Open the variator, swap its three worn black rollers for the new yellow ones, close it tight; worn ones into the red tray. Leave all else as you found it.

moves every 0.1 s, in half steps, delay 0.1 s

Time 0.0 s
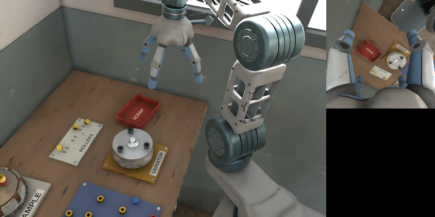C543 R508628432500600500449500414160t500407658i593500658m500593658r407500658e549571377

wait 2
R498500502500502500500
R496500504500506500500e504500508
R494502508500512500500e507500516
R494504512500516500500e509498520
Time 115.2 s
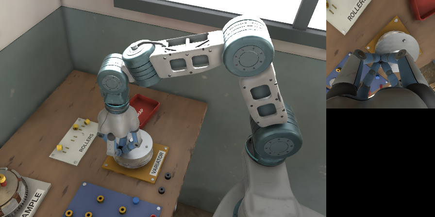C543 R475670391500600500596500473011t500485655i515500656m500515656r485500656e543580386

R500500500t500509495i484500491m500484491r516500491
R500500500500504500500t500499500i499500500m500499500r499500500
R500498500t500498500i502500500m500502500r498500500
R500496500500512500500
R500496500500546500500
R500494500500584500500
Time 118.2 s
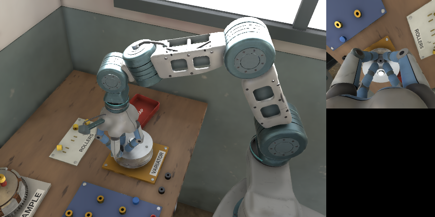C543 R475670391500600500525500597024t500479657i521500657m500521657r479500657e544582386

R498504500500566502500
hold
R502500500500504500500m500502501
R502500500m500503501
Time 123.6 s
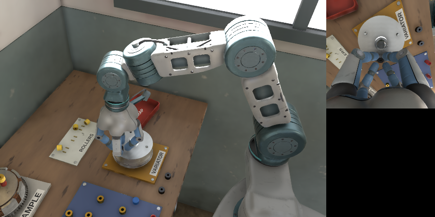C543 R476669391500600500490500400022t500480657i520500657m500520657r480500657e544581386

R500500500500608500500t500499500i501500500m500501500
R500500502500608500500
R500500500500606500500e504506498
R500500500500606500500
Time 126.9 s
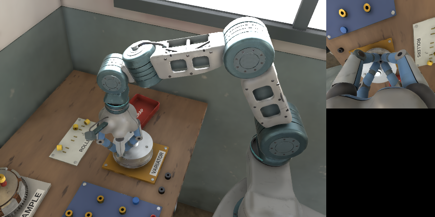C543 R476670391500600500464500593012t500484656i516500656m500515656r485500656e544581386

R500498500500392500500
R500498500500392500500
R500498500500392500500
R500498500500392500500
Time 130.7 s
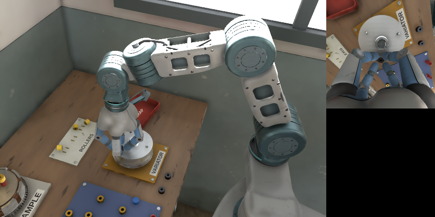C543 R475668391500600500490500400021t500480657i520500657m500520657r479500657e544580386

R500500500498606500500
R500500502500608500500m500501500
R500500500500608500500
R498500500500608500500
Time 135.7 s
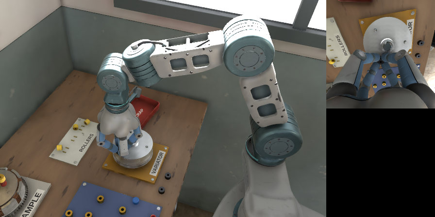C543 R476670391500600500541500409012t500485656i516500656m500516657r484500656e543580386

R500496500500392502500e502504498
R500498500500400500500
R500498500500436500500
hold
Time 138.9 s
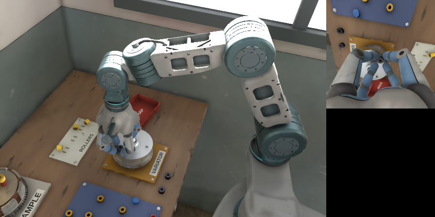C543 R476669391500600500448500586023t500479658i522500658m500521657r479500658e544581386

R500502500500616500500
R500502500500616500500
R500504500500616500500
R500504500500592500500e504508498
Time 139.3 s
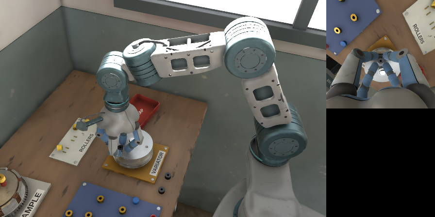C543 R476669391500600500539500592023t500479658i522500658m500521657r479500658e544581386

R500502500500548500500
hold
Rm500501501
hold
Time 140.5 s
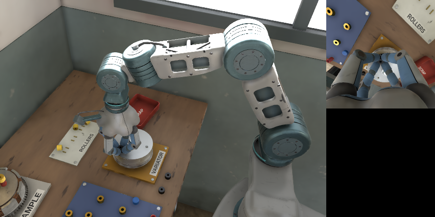C543 R476670391500600500526500597013t500484656i516500657m500516657r484500657e544582386

R500498500500384500500
R500498500500384500500
R500498500500384500500
R500498500500384500500e500502500
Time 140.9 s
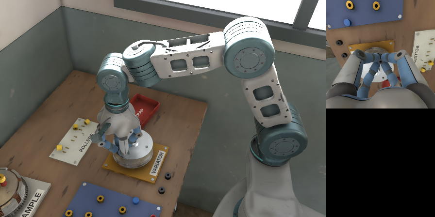C543 R476670391500600500446500584012t500484656i516500657m500516657r484500656e544581386

R500498500500384500500
R500498500500384500500
R500498500500384500500
R500498500500384500500
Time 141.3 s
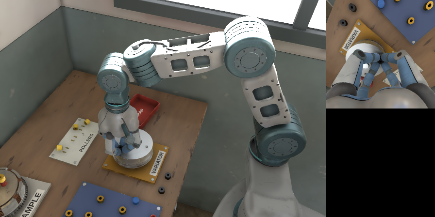C543 R476670391500600500404500527012t500484656i516500657m500516657r484500656e544581386

R500498500500384500500
R500498500500384498500e502506498
R500498500500384500500
R500498500500384500500
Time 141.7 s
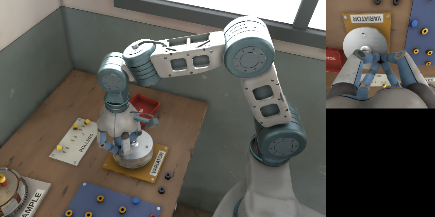C543 R476670391500600500422500438012t500484656i516500657m500516657r484500656e544581386

R500498500502382500500
R500498500502382500500
R500498500500384500500
R500498500500384500500
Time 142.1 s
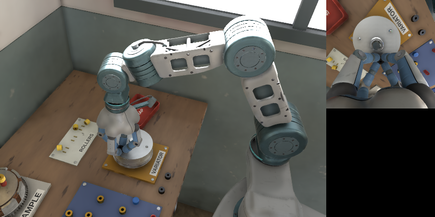C543 R476670391500600500494500400012t500484656i516500657m500516657r484500656e543580386

R500498500500384500500e500502500
R500498500500384500500
R500498500500384500500
R500498500500384500500
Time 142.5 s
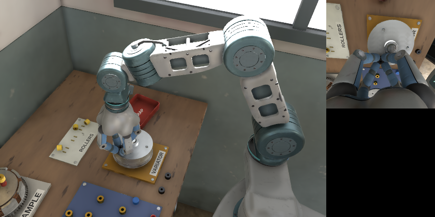C543 R476670391500600500570499429012t500484656i516500657m500516657r484500656e543580386

R500498500500392502500
R500498500500430502500
R500498500500472500500
hold
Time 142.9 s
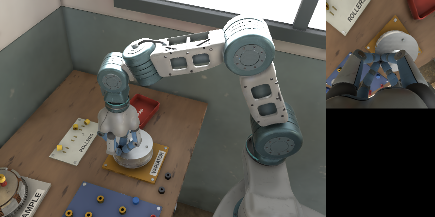C543 R476670391500600500596500472012t500484656i516500657m500516657r484500656e543580386

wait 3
R500496500
hold
hold
Rt500506497i489500494m500488494r511500494
R500496500500502502500t500499500i499500500m500499500r499500500
R500494500500504502500t500498500i502500500m500502500r498500500
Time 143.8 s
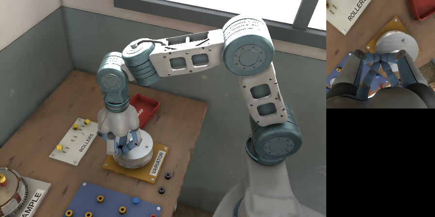C543 R476670391500600500596499473013t500484656i516500657m500516657r484500656e543580386

R500492500500512500500t500497500i503500500m500503500r498500500
R500494500500548498500e504508498
R500498500500588500500t500499500
R502500500500610500500i502500500m500501500r499500500
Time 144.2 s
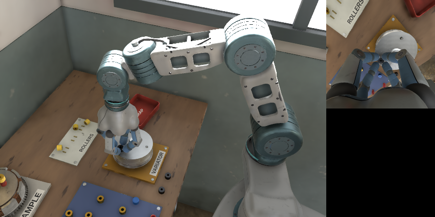C543 R475668391500600500591500459019t500481656i518500657m500519657r482500657e544580386

R500500500500614500500t500499501m500502500r498500500
R500500500500616498500i502500500
R500500500500616500500t500498501r498500501
R500500500500616500500
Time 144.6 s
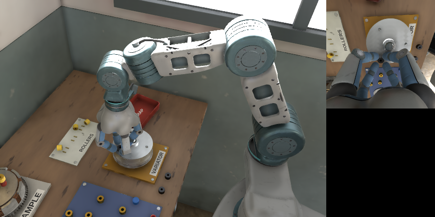C543 R476668391500600500533500406021t500480657i520500657m500520657r480500657e544580386

R500500500500614500500
R500500500500614500500e502506498
R500500500500616500500
R500500500500616500500
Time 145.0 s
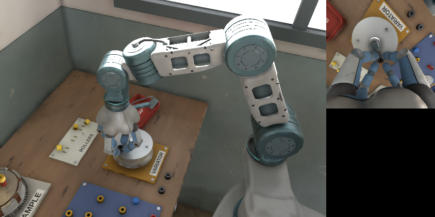C543 R475668391500600500453500412023t500479657i521500657m500521657r479500658e544580386

R498500500498614500500
R500500500498614500500
R502498500500616500500
R500500500500616500500e500506500
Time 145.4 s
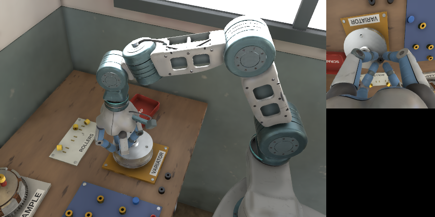C543 R476668391500600500401500485023t500479657i521500657m500521657r479500658e544580386

R500500500500614500500
R500500500500614500500
R500498500500616500500
R500500500500616500500
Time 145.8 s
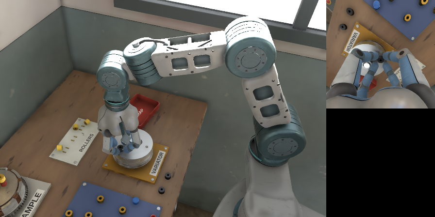C543 R476668391500600500416500554023t500479657i521500657m500521657r479500658e544581386

R500500500500614500500e506506498
R500502500500614500500
R500502500500616502500
R500504500500616502500
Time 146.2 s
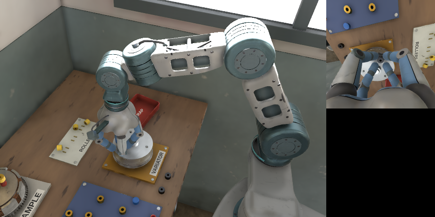C543 R476668391500600500483500599023t500479657i521500657m500521657r479500658e544582386

R500504500500608500500
R500502500500568500500
R500500500500526500500
hold
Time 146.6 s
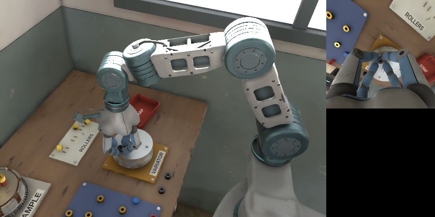C543 R475669391500600500551500586023t500479657i521500657m500521657r479500658e544581386

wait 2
R500500500500500500500
Rt500505500i496500500m500496500r506500500
R500502500
R500504500500498500500t500505500i496500500m500496500
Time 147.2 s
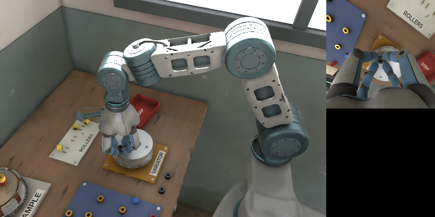C543 R476669391500600500553500585022t500480658i521500657m500520657r480500658e544581386

R500504500500496500500t500501500i496500500m500496500r501500500
R500502500500488500500t500504498i494500497m500494497r508500496
R500502500500452500500t500509495i488500493m500488493r514500492
R500502500500410500500t500513493i482500490m500481489r521500488
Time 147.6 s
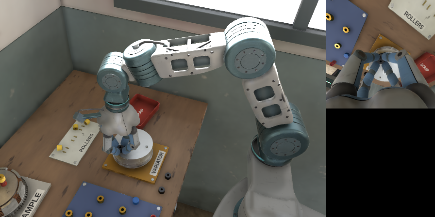C543 R476669391500600500550500587015t500483658i517500657m500517658r483500658e544581386

R500500500500388500500t500511494i484500491m500483491r519500490e500504500
R500500500500386500500t500512494i482500490m500481490r520500489
R500500500500386500500t500513493i480500489m500479488r522500487
R498500500500384500500i480500488
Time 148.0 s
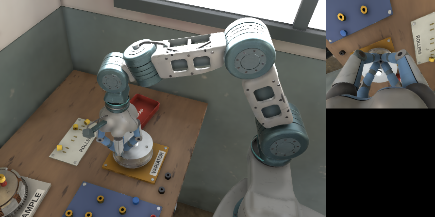C543 R476669391500600500471500596012t500485657i516500656m500516657r485500657e544581386

R498500500500384500500
R500500500500384500500m500480488
R500500500500384500500
R500498500500384500500e498504500
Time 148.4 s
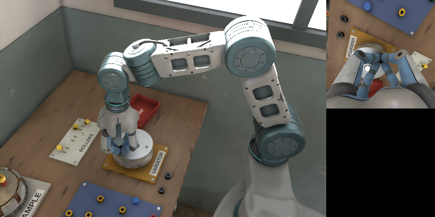C543 R476669391500600500410500543012t500485656i516500656m500516656r485500657e544580386

R498498500500384500500
R500500500500386500500
R500498500500386500500
R500498500502384500500
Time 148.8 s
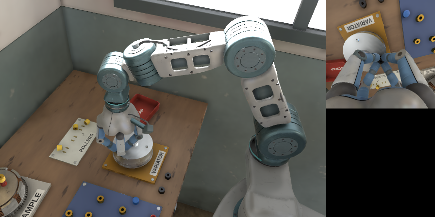C543 R476669391500600500404500472012t500485656i516500656m500516656r485500657e544581386

R500498500502384500500
R500496500500384500500e504506498
R500496500500384500500
R500498500500384500500
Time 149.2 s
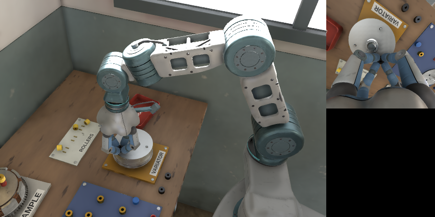C543 R475669391500600500466500406012t500485656i516500656m500516656r485500657e544581386

R498500498500386500500
R500498500500394500500
R502498500500430500500
hold
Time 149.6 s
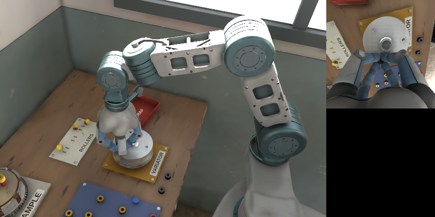C543 R476669391500600500534500406012t500485656i516500656m500516656r485500657e544580386

hold
Rt500509496i487500494m500486493r515500492
hold
R500492500i487500493
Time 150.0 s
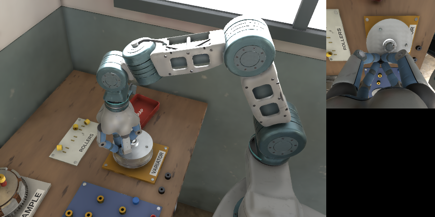C543 R476669391500600500546500411012t500485657i516500656m500516656r485500657e543580386

R500480500t500509495
R490476498500496500500
R470484495500488500500
R446504490500480500500
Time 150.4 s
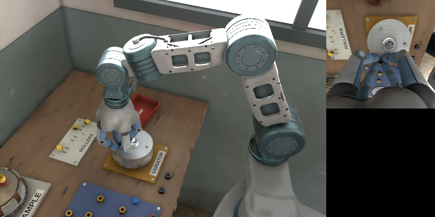C543 R475666391500600500546500411013t500484657i516500656m500516657r485500657e544580386

R424530487500474500500
R418554485500470500500t500510495i485500492m500485491r516500491
R426572486500468502500
R446576488502470502500t500511495i483500491m500482490r519500490e440546494
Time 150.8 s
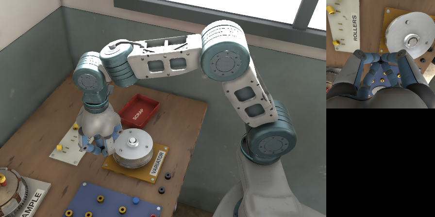C543 R461671388501600500561499421013t500484656i516500656m500516657r485500657e530585386

R470570495502478502500t500513493i481500489m500481489r521500488
R488556498500486502500i480500488m500480488r522500487
R498536500
R500520500t500511495i484499491m499483491r519499490
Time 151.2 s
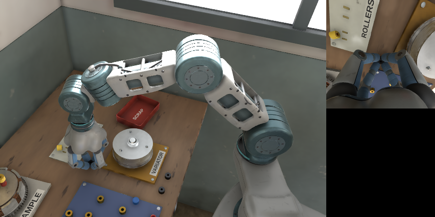C543 R453686387500600500574500433012t500485656i516500656m500516656r485500657e520593385

Rt500509496i487499493m499486493r515499492
Ri487499493
Ri487499493
Ri487499493
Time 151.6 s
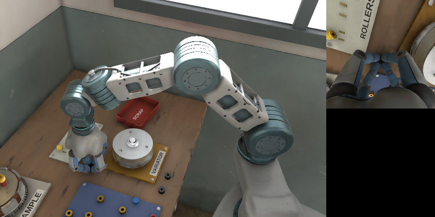C543 R453687387500600500574500433013t500484657i516500656m500516656r485500657e520593385

Rt500507497i490499495m500489495r512499494
Rt500502499i497500498m500496498r504500498
Rt500499500i501500500m500501500r499500500
Rt500497500i503500500m500503500r497500500
Rt500495500i505500500m500505500r495500500
Rt500488500i513500500m500512500r487500500
Ri510500501m500510500
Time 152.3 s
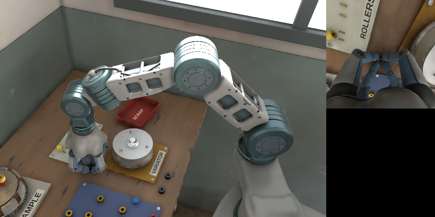C543 R453687387500600500574500433021t500480657i520500656m500520657r481500657e520593385

Rt500493500r492500500
hold
hold
R500498500
R500482500
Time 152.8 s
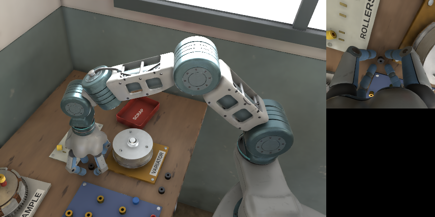C543 R453687387500600500574500433039t500471657i529500657m500529657r471500657e520593385

R502462500500504500500
R510438504500520500500
R522420509500540500500
R545418518500554500500
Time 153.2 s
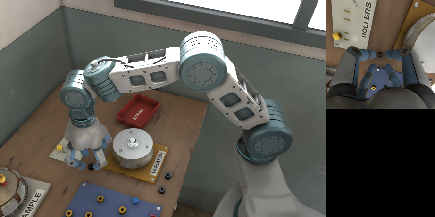C543 R455678387500600500567500426039t500471657i529500657m500529657r471500657e522590385

R567428526500560498500
R585446533500562498500
R591464535500562498500
R591486533500556500500
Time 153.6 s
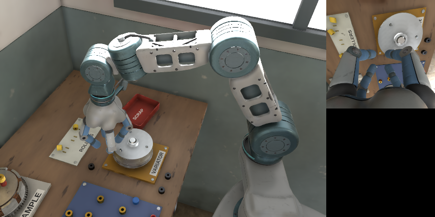C543 R469664393500600500530500405039t500471657i529500657m500529657r471500657e537582387

R581506531500550500500
R553522520498536498500
R524530509498522498500
R506530504e498510502
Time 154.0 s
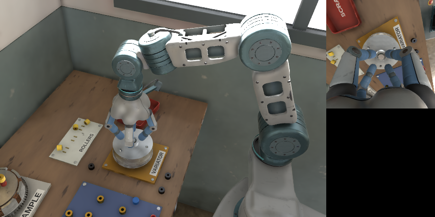C543 R483666398500600500498500400039t500471657i529500657m500529657r471500657e551577388

R502524502e498514500
R500514500e496510500
Re498500500
hold
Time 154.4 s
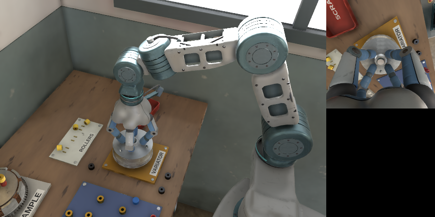C543 R484670398500600500496500400039t500471657i529500657m500529657r471500657e550579388

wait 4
R500502500
hold
hold
Rt500504500i496500500m500497500r505500500
hold
Rt500504500i495500500
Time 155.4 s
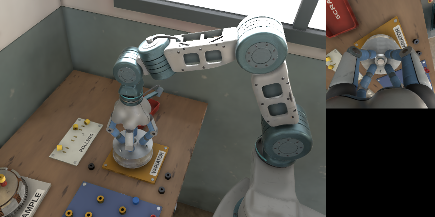C543 R484670398500600500496500400036t500473657i528500657m500528657r473500657e550579388

Rt500504500i496500500m500497500r505500500
Rt500504500i496500500m500497500
Rt500499500i501500500m500497501r501500500
Rt500501500i499500500m500499501r501500500
Rt500505497i492500496m500494497r508500496
Rt500511495i484500493m500487493r515500493
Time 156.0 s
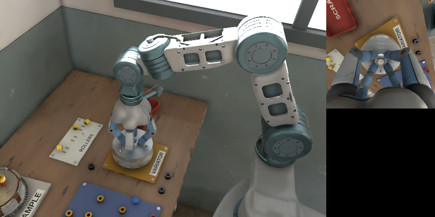C543 R484670398500600500496500400030t500475658i525500658m500524658r476500658e550579388

Rt500514494i479500490m500482491r521500490
R500496500
R500482500t500512495r519500491
R500470500
R500462500
